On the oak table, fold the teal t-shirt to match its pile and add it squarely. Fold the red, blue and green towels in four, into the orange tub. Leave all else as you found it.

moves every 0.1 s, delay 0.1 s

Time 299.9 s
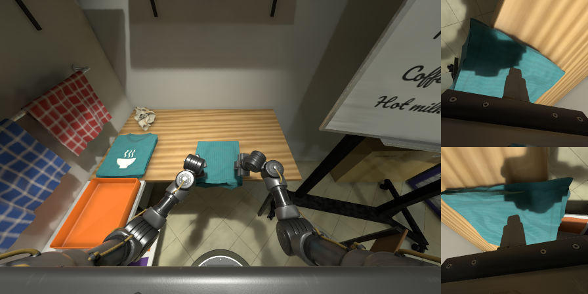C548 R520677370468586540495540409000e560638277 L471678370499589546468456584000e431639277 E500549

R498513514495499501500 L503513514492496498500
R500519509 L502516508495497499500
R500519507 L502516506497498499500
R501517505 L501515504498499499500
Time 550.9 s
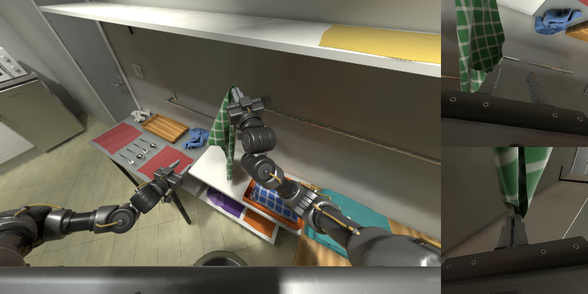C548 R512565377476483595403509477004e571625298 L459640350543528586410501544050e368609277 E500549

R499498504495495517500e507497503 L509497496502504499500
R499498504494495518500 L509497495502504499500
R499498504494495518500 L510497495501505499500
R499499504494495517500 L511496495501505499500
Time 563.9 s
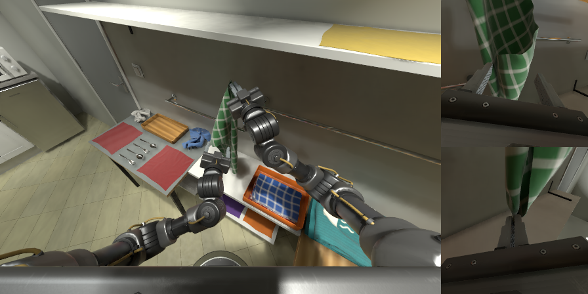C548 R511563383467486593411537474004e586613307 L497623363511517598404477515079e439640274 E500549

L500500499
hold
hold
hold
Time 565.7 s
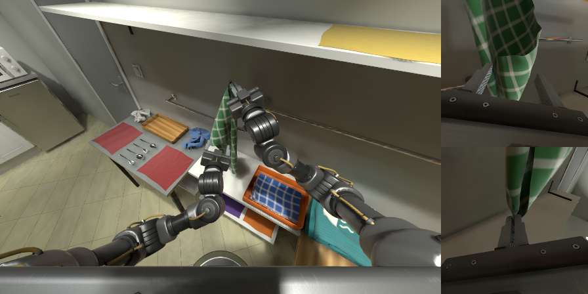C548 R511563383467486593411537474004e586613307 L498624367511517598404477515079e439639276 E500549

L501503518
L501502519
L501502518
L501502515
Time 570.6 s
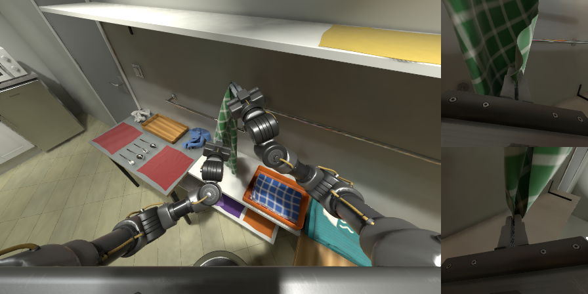C548 R511563383467486593411537474004e586613307 L499626379511517598404478515003e438635284 E500549

hold
hold
hold
hold
hold
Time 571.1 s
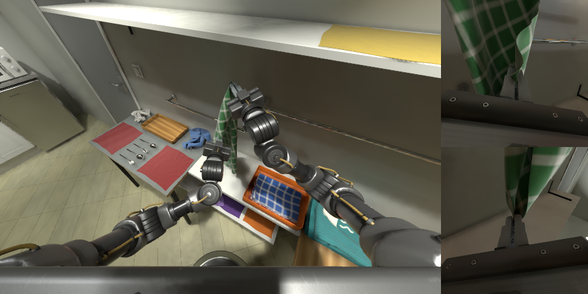C548 R511563383467486593411537474004e586613307 L499626379511517598404478515003e438635284 E500549

hold
hold
hold
R501500498501500497500 L496499499501500503500
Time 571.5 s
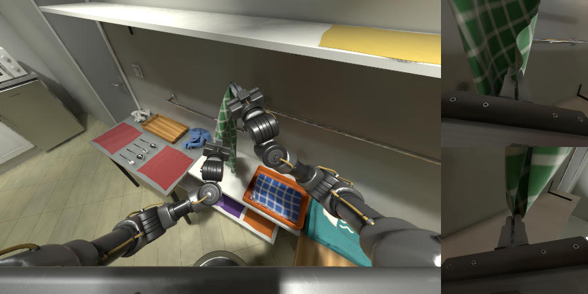C548 R511563383467486593411537474004e586613307 L499626379511517598404478515003e438635284 E500549

R503499497502501494500 L491498498503500507500
R505499496503503490500 L486496497504501510500
R506498495504503488500 L483494496505501512500
R506498494505503487500 L481493496505501514500
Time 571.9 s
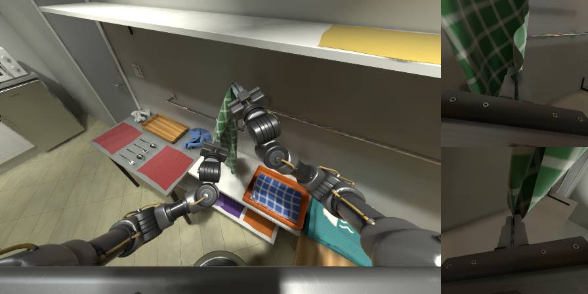C548 R512563382468487594414546477004e586613307 L494625378510515598406468515003e435635284 E500549

R507498494505504488500 L482492496505501515500
R507499494504504488500 L483491496505501514500
R507499494504504488500e501500500 L483490496506501514500
R507498494505504487500 L483489496506501514500
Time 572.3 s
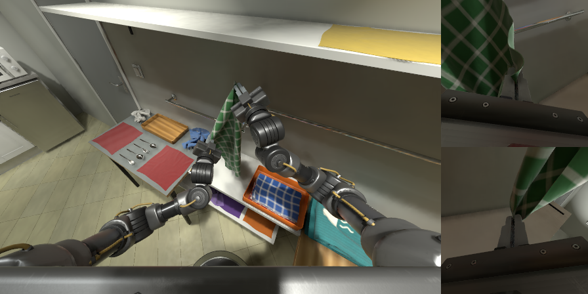C548 R515562380470487594423562484004e587614306 L488621377510510599415449513003e428635285 E500549

R507498494505504487500 L483487496505501514500e480495505
R507498494504504487500 L483486496505501514500
R507499495504504488500 L484485496505501514500
R507498494504504488500 L485483496506501515500
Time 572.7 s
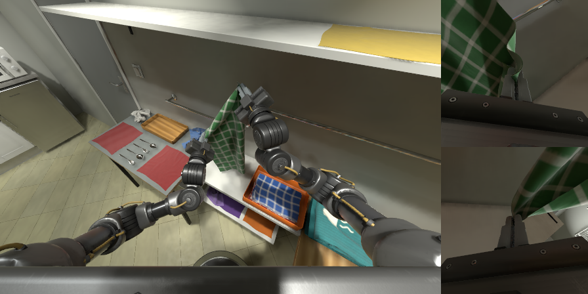C548 R518562377473486595435575492004e588614306 L481616375510504599427433510003e420633286 E500549

R507498494504504488500 L486482496506501514500
R508498494505504487500 L487482495506501514500
R508499495505503487500 L487482495505501514500
R508499495505504487500 L487481496505501515500
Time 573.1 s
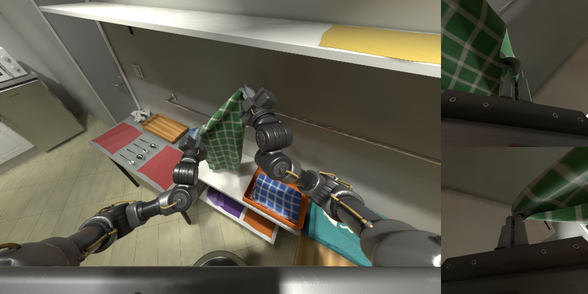C548 R521561375475485596449586500004e586616304 L475609373511498599442419505003e413631287 E500549

R507498494504504488500 L488479496505501514500
R507498494504504488500 L488478496506501514500
R507498494505504488500 L489478496506501514500e483489507
R507499494505504487500 L490478496506501514500
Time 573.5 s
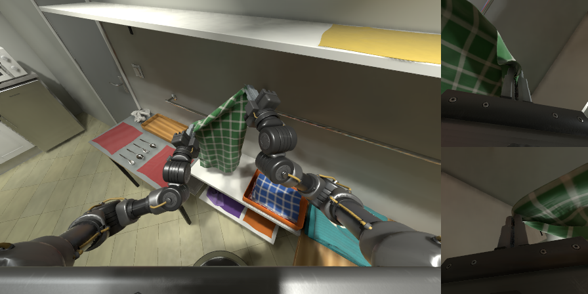C548 R524561373477484596465593507004e586617303 L470601372514494599459409500003e406628288 E500549

R508498494504504487500 L492477496505502514500
R508498495504504487500 L493476496505502514500
R507498495505504488500 L493475496505501514500
R507499494505504488500e504502497 L494474495506501515500
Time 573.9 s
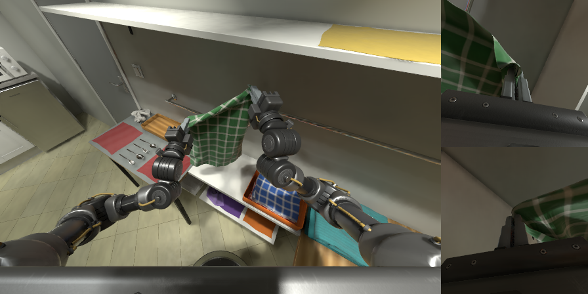C548 R527560370479482596483597514004e585620301 L467592370518490598478403494003e400624291 E500549

R508499494504504488500e504502498 L495475495505501514500
R507498496503503490500e503502497 L497479496504501511500
R505499497502502493500e501503497 L498484498503501508500
R502499498502501496500 L498492499502500504500
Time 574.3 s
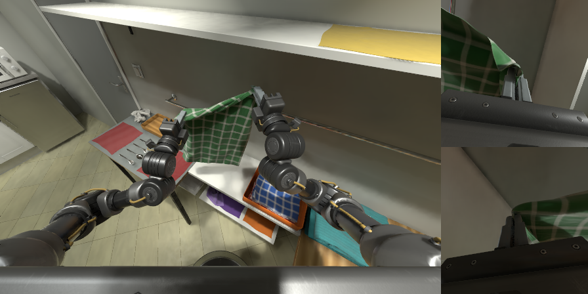C548 R529560368480480596498598520004e586620300 L465583369521487597494401488003e396620293 E500549

hold
hold
hold
hold
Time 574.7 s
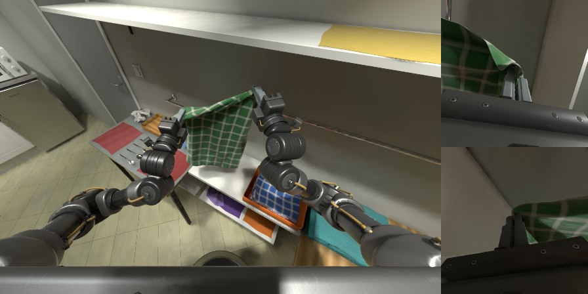C548 R529560368480480596500598521004e587620299 L465581369521486597497401487003e396619294 E500549

hold
hold
hold
hold
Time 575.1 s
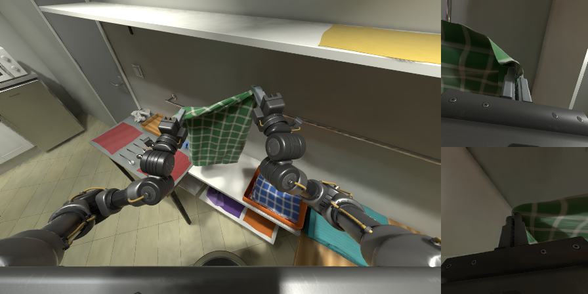C548 R529560368480480596500598521004e587620299 L465581369521486597497401487003e396619294 E500549

R501500500500501500500
hold
hold
hold
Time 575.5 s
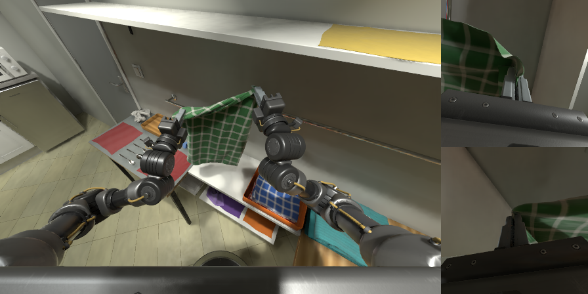C548 R529560368480480596500598521004e586621299 L465581369521486597497401487003e396619294 E500549

hold
hold
hold
hold
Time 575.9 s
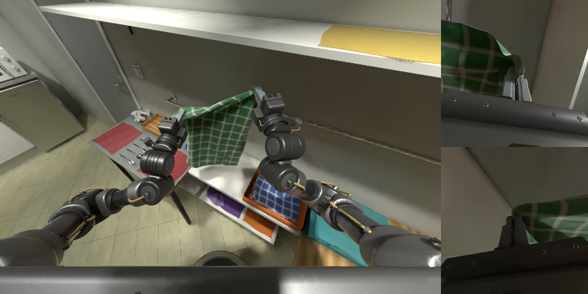C548 R529560368480480596500598521004e586621299 L465581369521486597497401487003e395619294 E500549

hold
hold
hold
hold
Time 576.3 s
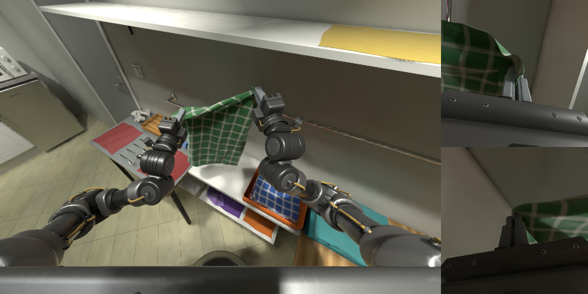C548 R529560368480480596500598521004e586621299 L465581369521486597497401487003e396619294 E500549

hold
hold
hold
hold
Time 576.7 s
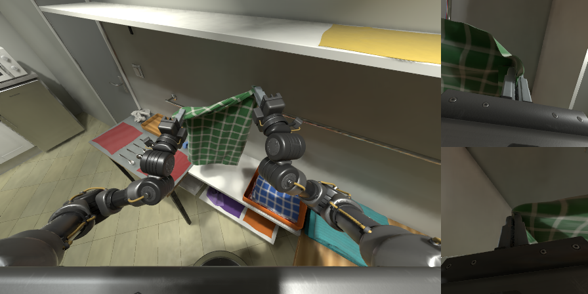C548 R529560368480480596500598521004e586621299 L465581369521486597497401487003e396619294 E500549

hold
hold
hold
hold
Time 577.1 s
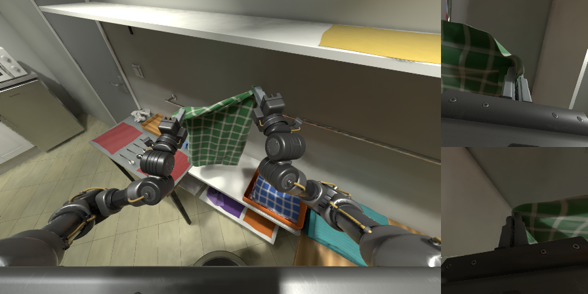C548 R529560368480480596500598521004e586621299 L465581369521486597497401487003e396619294 E500549

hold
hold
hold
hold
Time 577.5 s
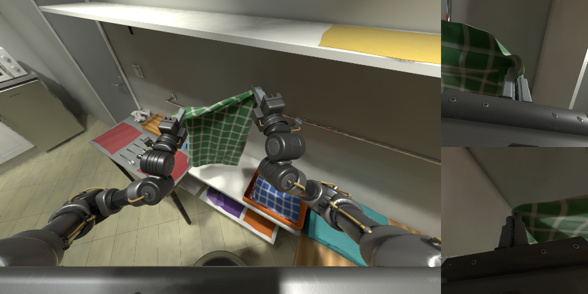C548 R529560368480480596500598521004e586621299 L465581369521486597497401487003e396619294 E500549

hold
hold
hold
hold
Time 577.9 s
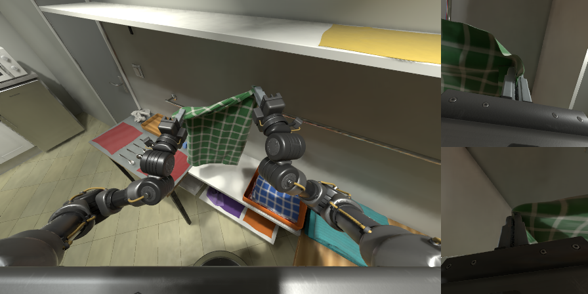C548 R529560368480480596500598521004e586621299 L465581369521486597497401487003e396619294 E500549

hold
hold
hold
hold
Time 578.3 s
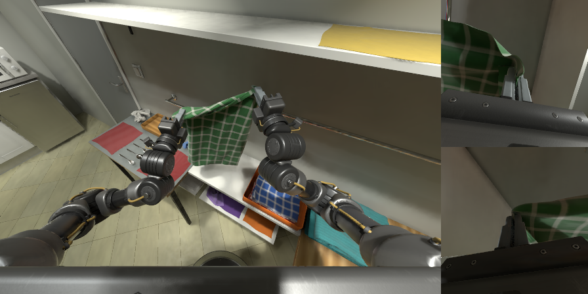C548 R529560368480480596500598521004e586621299 L465581369521486597497401487003e396619294 E500549

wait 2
B500500498
B500500493
B500500487
B500500480
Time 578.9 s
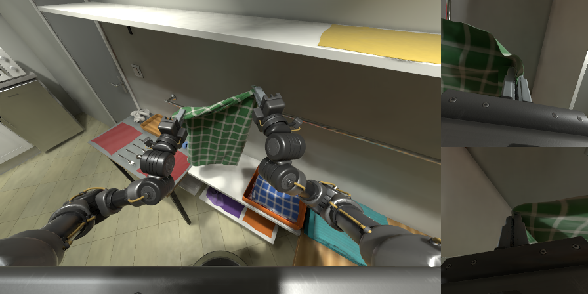C548 R529560368480480596500598521004e586621299 L465581369521486597496401487003e396619294 E500549

B500500474
R502500500 L502500500 B500500468
R502499500 B500500463
B500500458
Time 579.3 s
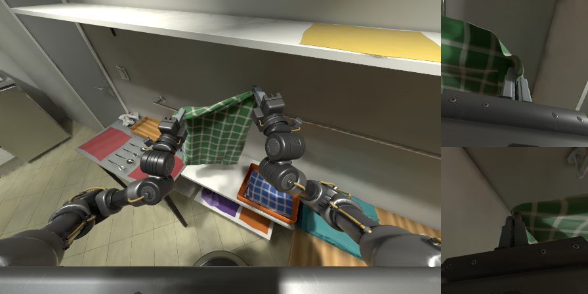C548 R529560368480480596500598521004e586621299 L465581369521486597497401487003e396619294 E500549

B500500452
B500500447
R502500499 B500500441
B500500438
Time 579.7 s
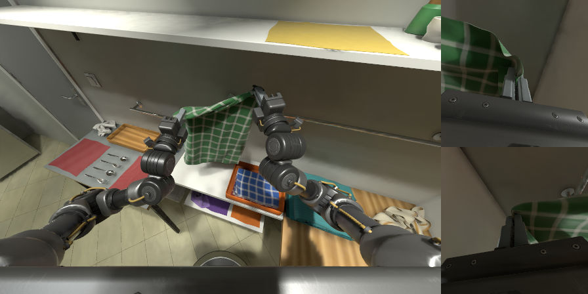C548 R530560368480480596501598521004e587621299 L465581369521486597496401487003e396619294 E500549

L501499499500501501500 B499500434
L501499499 B499500429
B500500427
B500500424
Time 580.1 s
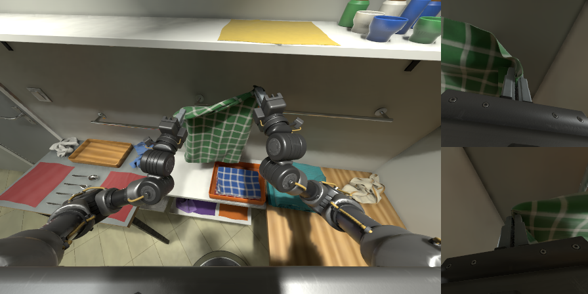C548 R530560368480480596500598521004e587621299 L466581369522486597497401487003e395619294 E500549

B500500421
B500500419
B500500417
L501500499 B499500416
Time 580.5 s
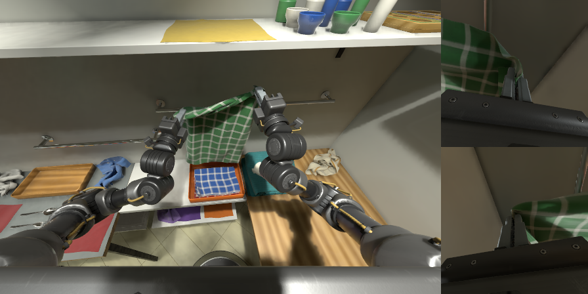C548 R530560368480480596500598521004e587621299 L466581369522486597497401487003e395619294 E500549

B499500415
R501499499 B500500415
B500500417
B500500416
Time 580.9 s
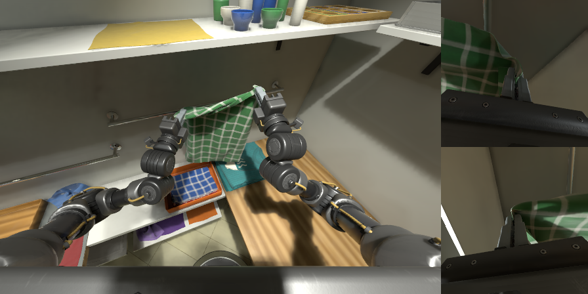C548 R530560368480480596500598521004e587621299 L466581369522486597497401487003e395619294 E500549

B500500417
B500500419
B500500422
B500500425
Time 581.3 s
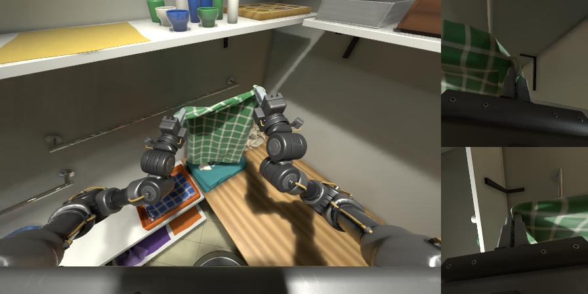C548 R530560368480480596500598521004e587621299 L466581369522486597497401487003e395619294 E500549

L498500499 B499500427
B499500432
B500500434
B500500439
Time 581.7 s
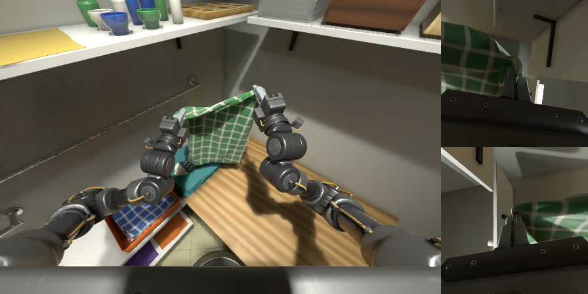C548 R530560368480480596500598521004e587621299 L466581369522486597497401487003e395619294 E500549

R500500501 B500500443
B500500448
B500500454
R499499499 L498499499 B500500458
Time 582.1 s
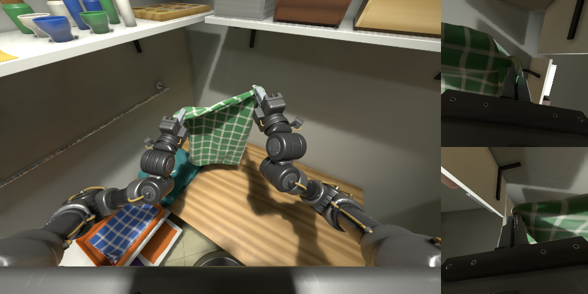C548 R530560368480480596500598521004e587621299 L466581369522486597497401487003e395619294 E500549

B500500465
R499500500 B500500470
B500500476
B500500482
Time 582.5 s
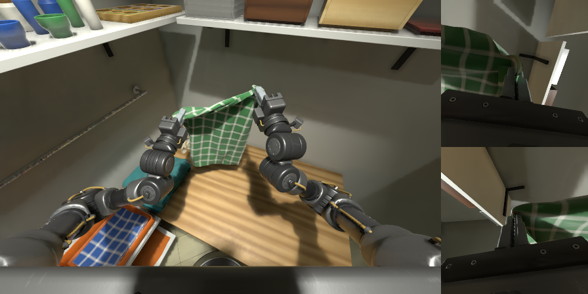C548 R530560368480480596500598521004e586621299 L465581369522486597497401487003e395619294 E500549

R499500500 L498500499 B500500488
hold
B496500498
B488500496
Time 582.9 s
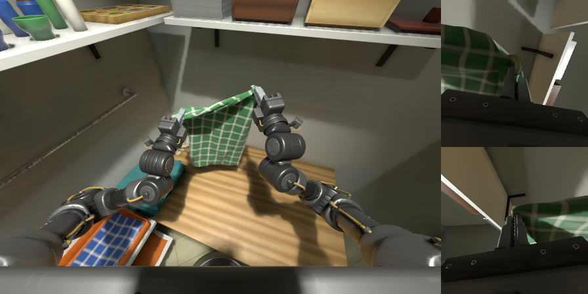C548 R529560368480480596500598521004e586621299 L465581369522486597497401487003e394619294 E500549

R500498498500500500500 B478500492
L501498495501499500500 B469500488
B459500485
B452500482
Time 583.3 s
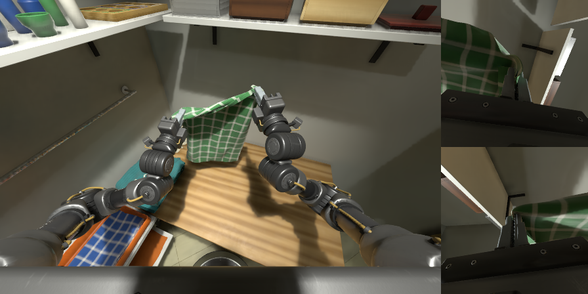C548 R529560368480480596500598520004e586621298 L465582368522487597497401487003e395619292 E500549

B444501479
R501500499 B439501477
R501499498 B435501478
B433501477
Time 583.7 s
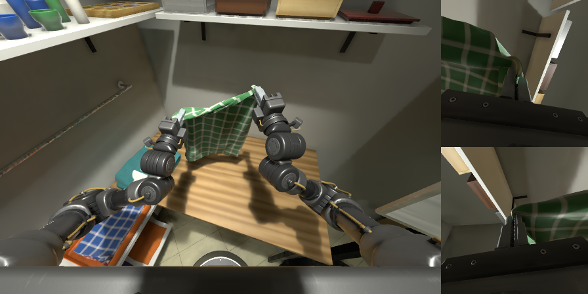C548 R529560368480480596500598520004e586621299 L465581369521486597497401486003e396619293 E500549

B433502476
B434502477
B436501479
B442501481
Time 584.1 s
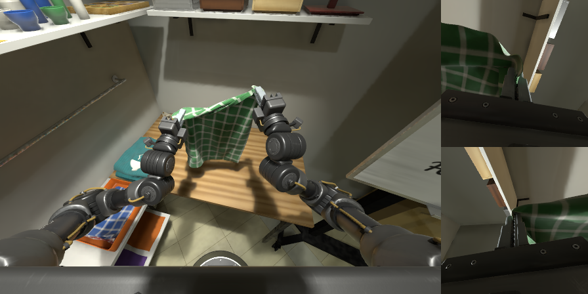C548 R530560368480480596500598521004e586621299 L465581369521486597497401486003e395619294 E500549

B448501481
B455501484
B464501488
B473500492
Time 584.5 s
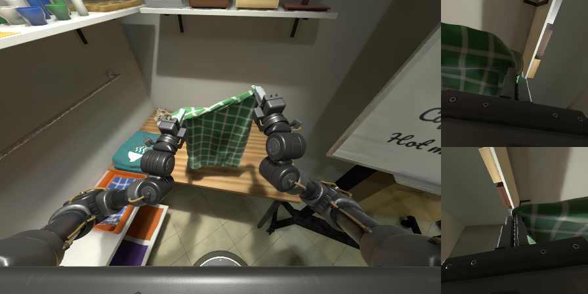C548 R530559368480480596500598521004e586621300 L465581369521486597497401486003e396620295 E500549

B483500496
hold
R499501504
hold
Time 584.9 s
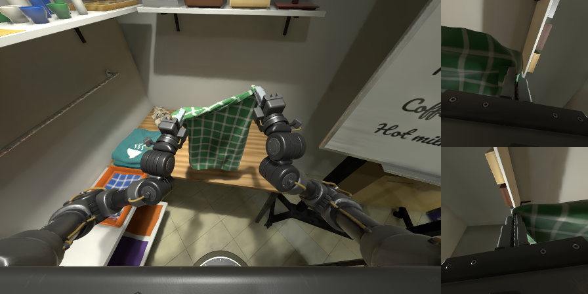C548 R530559368480480596500598521004e587621300 L465581369521486597497401486003e396620295 E500549

hold
hold
hold
hold
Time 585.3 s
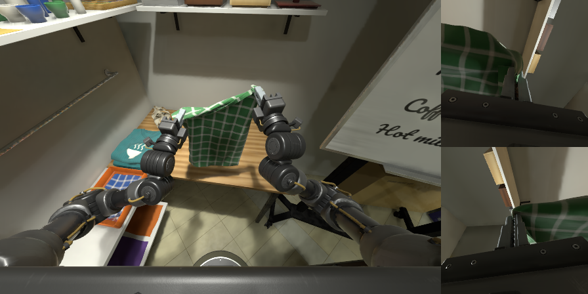C548 R529560368480480596500598520004e586621299 L465581369521486597497401486003e396619293 E500549

hold
hold
hold
hold
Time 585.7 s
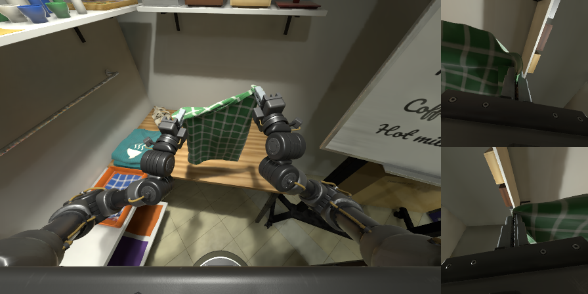C548 R529560368480480596500598520004e586621299 L465581369521486597497401486003e396619294 E500549

hold
hold
L501500500
hold
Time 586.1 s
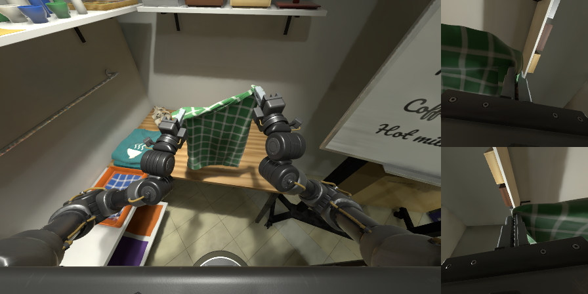C548 R529560368480480596500598521004e586621299 L465581369521486597497401486003e396619294 E500549

R501501498 L500501498
R500505491 L498505491501501500500
R499510483502500499500 L497510483502502500500
R499515476503499498500 L496516476503503500500
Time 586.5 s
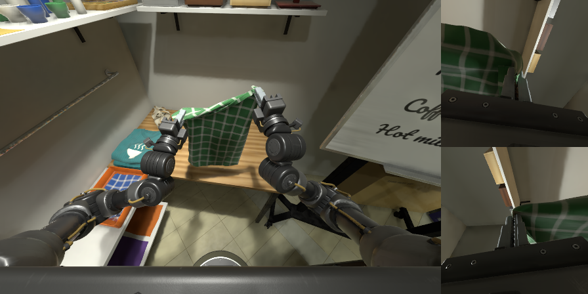C548 R529560367480480596500598520004e585622298 L465582367522486597497401486003e395620292 E500549

R499519473503499498500 L497519472504503500500
R500522473503499498500 L498522471505503500500
R500524475504499498500 L498523473505503500500
R501525478504499499500 L498524475504503500500e485505474
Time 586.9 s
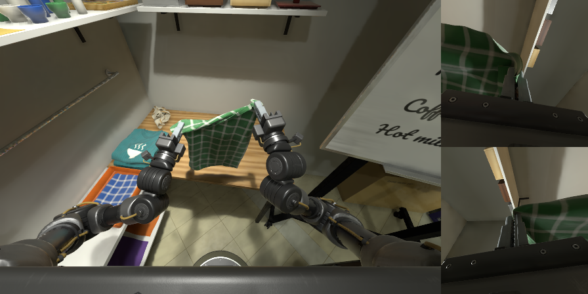C548 R529568357478477595503597524004e586630287 L464589358525481595497402481003e390624282 E500549

R500524481503499499500e519508473 L499524477503502500500e489505478
R501522484502500499500e515506476 L499523480
R501522486e513506478 L500523482501500500500
R501523487502501500500e512506477 L500523483501500500500
